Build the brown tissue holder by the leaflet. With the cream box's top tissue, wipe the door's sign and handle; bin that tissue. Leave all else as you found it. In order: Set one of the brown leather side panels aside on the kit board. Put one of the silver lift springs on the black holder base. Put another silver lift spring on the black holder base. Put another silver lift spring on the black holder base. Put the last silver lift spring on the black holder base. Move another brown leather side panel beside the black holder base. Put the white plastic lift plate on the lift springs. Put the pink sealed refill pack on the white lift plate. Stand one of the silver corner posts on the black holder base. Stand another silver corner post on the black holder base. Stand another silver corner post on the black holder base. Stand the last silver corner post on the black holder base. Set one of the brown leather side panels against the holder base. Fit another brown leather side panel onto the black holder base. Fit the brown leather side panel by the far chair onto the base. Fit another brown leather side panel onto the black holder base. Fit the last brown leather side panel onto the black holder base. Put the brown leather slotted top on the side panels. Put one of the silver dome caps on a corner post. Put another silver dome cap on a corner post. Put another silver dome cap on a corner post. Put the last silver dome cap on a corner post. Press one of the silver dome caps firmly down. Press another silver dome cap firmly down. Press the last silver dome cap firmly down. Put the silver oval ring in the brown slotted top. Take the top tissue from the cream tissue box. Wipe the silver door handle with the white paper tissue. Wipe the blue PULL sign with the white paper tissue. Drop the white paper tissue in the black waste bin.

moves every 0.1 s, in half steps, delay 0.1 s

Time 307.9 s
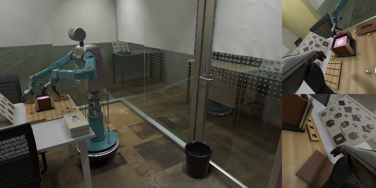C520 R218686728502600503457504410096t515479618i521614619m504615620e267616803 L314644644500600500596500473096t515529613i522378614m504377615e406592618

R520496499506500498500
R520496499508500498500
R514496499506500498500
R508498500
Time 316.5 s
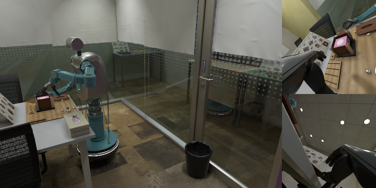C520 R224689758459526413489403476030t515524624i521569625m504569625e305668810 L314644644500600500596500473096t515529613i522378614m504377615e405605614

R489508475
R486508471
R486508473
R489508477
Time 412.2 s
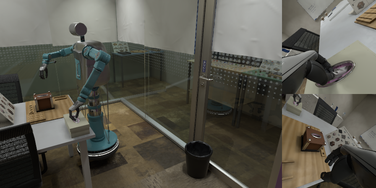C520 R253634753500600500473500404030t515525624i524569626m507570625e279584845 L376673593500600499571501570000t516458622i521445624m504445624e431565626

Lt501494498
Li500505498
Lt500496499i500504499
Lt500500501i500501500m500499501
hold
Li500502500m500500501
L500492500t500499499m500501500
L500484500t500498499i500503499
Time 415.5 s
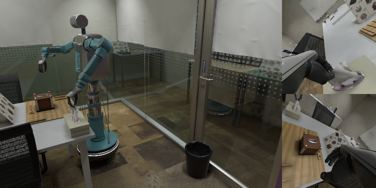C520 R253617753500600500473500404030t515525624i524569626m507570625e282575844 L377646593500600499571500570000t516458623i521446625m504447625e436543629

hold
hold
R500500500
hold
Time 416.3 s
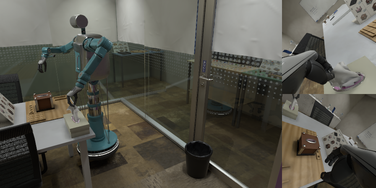C520 R253617752498600497469497405030t515525624i524569626m507570625e283575844 L376643593500600499571501570000t516458623i521446625m504447625e436541629

R503486474477530513500 L494442506500502502500
R502486470475534515500 L488440509498504504500
R502484470475534515500 L485440513498506506500
R502486470475534515500 L483438515498508506500
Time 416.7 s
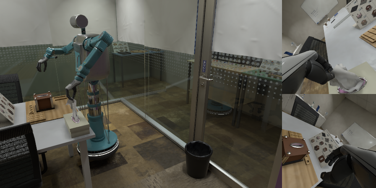C520 R253613745484597481447475419030t515525624i524569626m507570625e286580845 L374629595497600498573503568000t516458623i521446625m504447625e438530633

R502486472475532515500 L481438517496510506500
R503488476479526513500 L479440517496510506500
R501490482485520511500 L479440515496508506500
R499494490492512506500 L481438517498508506500
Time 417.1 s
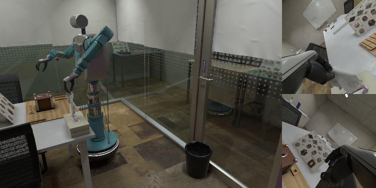C520 R253610739471591471436459435030t515525624i524569626m507570625e291591841 L370616598493600496577508563000t515458623i521446625m504447625e439520638

L479440519498508506500
L467446528496510508500
L452456539495512510500
L435470550495514510500
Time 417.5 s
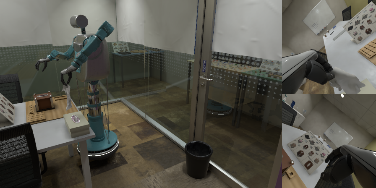C520 R252610739469590470435457437030t515525624i524569626m507570625e291593840 L363605604487599494581514557000t515458623i521446625m504447625e439514642

L421486560495514510500
L416496567495514510500
L414496567495514510500
L416496567495514510500t500496499i500503499
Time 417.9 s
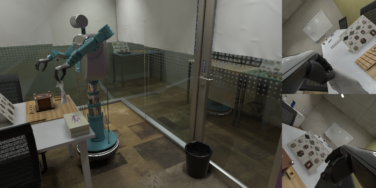C520 R252610739469590471435457437030t515525624i524569626m507570625e291593840 L345603617479597491585522548000t515458623i521446625m504447625e438523635

L416496567495514512500t500498500
L414494569495514512500
L414494567495514510500
L416496567495514510500t500497499
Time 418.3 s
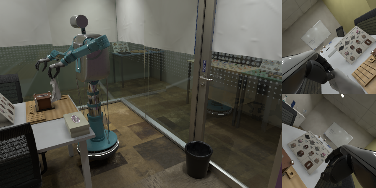C520 R252610739469591471435457437030t515525624i524569626m507570625e291593840 L326601632471595490587531538000t515458624i521446625m504447625e430544626

L416496567495516512500
L418496567495514512500
L419494563495514510500
L431496554494512508500
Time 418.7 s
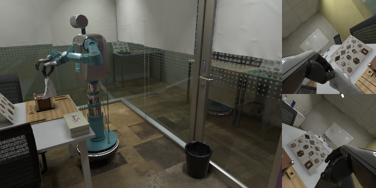C520 R252610739469591471435458437030t515525624i524569626m507570625e291593840 L311601644463592490588538529000t515458623i521446625m504447625e418565623

L448498541496508506500
L473498524498504504500
L490500509
hold
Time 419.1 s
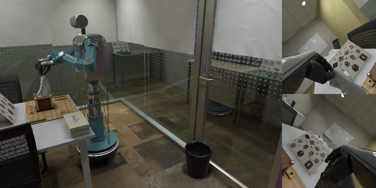C520 R252610739469590471435457437030t515525624i524569626m507570625e291593840 L301600651459591489588542523000t515458623i521446625m504447625e405579624

hold
hold
hold
B500501502
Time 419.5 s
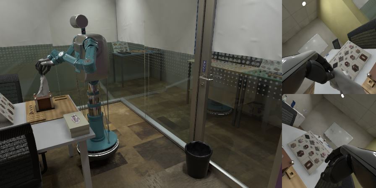C520 R252610739469590471435457437030t515525624i524569626m507570625e291593840 L301600651459591490588542523000t515458623i521446625m504447625e405579624

B499502508
B499504518
B499506528
B499507537
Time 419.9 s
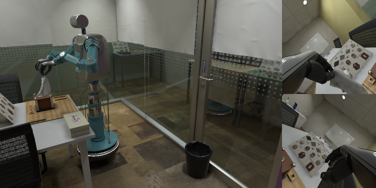C520 R254610733470590469438457434030t515525624i524569626m507570625e290593837 L306600648460591488587542526000t515458623i521446625m504447625e409579625

B499509546
B498511554
B498513561
B498514567
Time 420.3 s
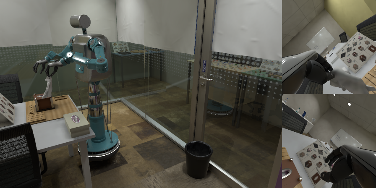C520 R260610712475591465448458426030t515525624i524569626m507570625e281593821 L325600635462591482582542539000t515458623i521446625m504447625e428579627

B498514572
B497515575
B497516578
B497516579
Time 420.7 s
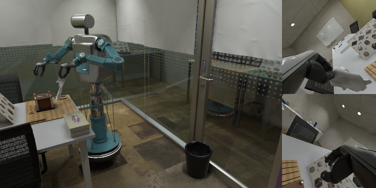C520 R279610679485591460469458415030t515525624i524569626m507570625e271593787 L361600621468591473569542558000t515458623i521446625m504447625e466579641

B497516579
B497515577
B497515574
B497514570
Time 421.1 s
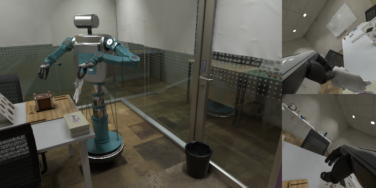C520 R303610653495591458490458410030t515525624i524569626m507570625e270593756 L396600616475591466554542573000t515458623i521446625m504447625e494579660

B498513566
B498512559
B499511552
B499509544
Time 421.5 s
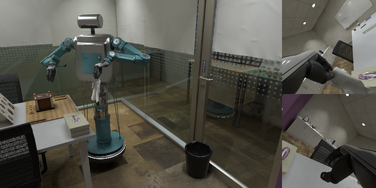C520 R324610639502591458505458410030t515525624i524569626m507570625e273593737 L422600618481591463541542581000t515458623i521446625m504447625e508579676

B499507535
B499505526
B499503516
B500501507
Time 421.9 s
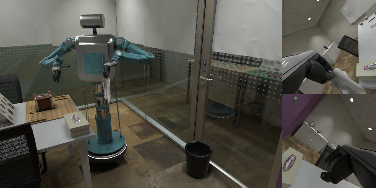C520 R337610632506591458514458411030t515525624i524569626m507570625e277593722 L437600621485591461532542585000t515458623i521446625m504447625e519579690

B501501506
B502502513
B504503523
B505505533
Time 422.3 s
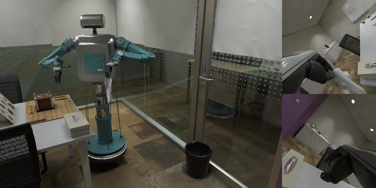C520 R340610629508590458517457411030t515525624i524569626m507570625e278593719 L441600621486591460530542586000t515458623i521446625m504447625e520579692

B506506543
B507507551
B509508558
B510510564
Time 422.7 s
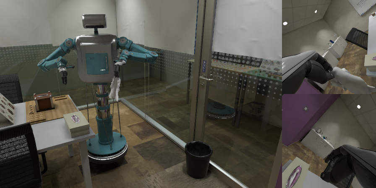C520 R359610619513590460529457414030t515525624i524569626m507570625e283593701 L459600625492591459517542589000t515458623i521446625m504447625e527579704

B510510570
B510511574
B511511577
B511511578
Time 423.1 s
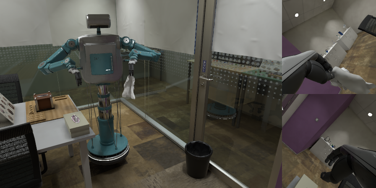C520 R394610608523591464549457424030t515525624i524569626m507570625e303593666 L490600638502591458495542591000t515458623i521446625m504447625e537579734

B511511579
B511512578
B511511576
B510511573
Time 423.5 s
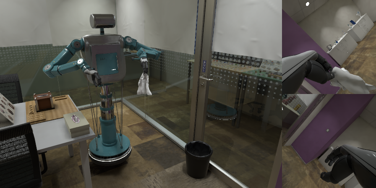C520 R426610605530591470564458436030t515525624i524569626m507570625e321593646 L513600655511591459476542587000t515458623i521446625m504447625e538579756

B510510568
B509509563
B508508556
B507507548
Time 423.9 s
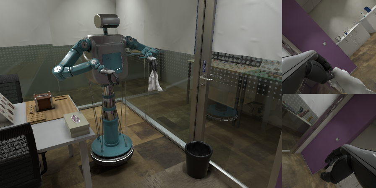C520 R459610610536591477577458452030t515525624i524569626m507570625e352593624 L533600678520591463457542580000t515458623i521446625m504447625e534579785

Lt501496499i500504499m500501500 B506505540
Lt501498499i500503499 B504504532
B503503522
Lt500497499 B502502512
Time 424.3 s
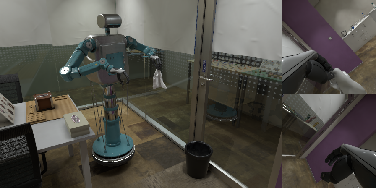C520 R473610614538591481581458459030t515525624i524569626m507570625e363593618 L540600689523591465449542575000t515458623i521446625m504448625e531579795

B501500505
B502499507
B503499517
B505499528
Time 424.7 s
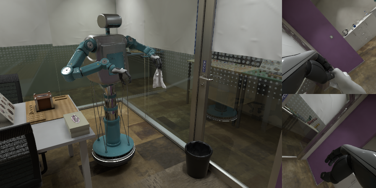C520 R476610615538590482582457462030t515525624i524569626m507570625e367593616 L541600692524591466447542574000t515458623i521446625m504448625e530579797

L502500502 B507499537
B509498545
B511498553
B512498560
